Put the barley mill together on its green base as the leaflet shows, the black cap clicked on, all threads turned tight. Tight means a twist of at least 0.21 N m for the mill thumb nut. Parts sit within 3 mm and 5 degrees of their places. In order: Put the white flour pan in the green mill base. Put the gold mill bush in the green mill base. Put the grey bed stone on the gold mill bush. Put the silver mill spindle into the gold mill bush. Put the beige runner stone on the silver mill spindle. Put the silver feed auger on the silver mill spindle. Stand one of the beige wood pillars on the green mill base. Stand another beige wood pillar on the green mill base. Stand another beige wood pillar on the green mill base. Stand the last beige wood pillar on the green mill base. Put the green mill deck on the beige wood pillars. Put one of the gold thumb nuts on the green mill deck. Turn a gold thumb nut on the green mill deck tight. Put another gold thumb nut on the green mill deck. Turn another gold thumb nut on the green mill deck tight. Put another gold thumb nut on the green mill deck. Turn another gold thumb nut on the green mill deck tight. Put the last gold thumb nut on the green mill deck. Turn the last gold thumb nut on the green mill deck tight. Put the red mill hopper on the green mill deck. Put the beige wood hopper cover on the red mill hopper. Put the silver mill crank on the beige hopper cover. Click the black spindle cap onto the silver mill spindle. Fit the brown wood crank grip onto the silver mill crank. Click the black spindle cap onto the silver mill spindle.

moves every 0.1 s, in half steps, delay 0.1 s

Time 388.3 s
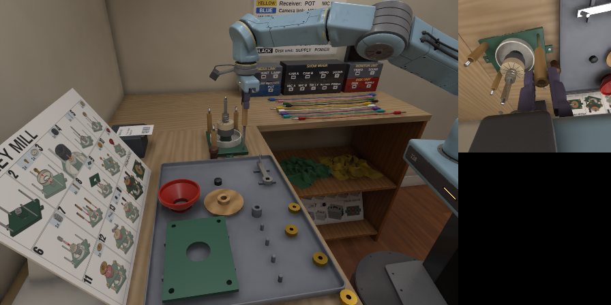C530 R509574447501600500520500402017e582517411

R499560498
R500566500e490534485
R500568500e489536488
R500556500
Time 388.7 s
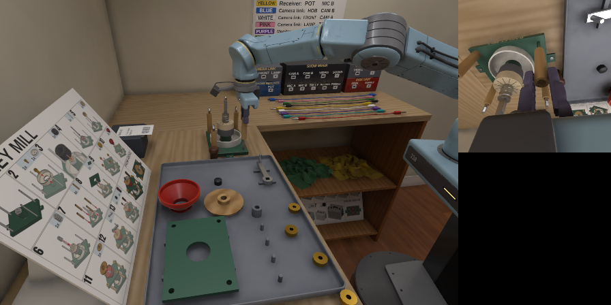C530 R509588447501600500520500402017e580523409

R500542500
R500528500
R500518500
R500508500
